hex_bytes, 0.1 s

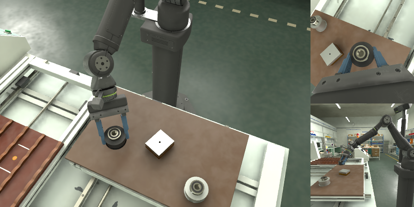R -119 680 370, 18 76 -62, -96 0 -27, 59. Camera 744, 0 81 59, 100 0 0

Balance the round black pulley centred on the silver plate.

84A6D48208008007FF8DB
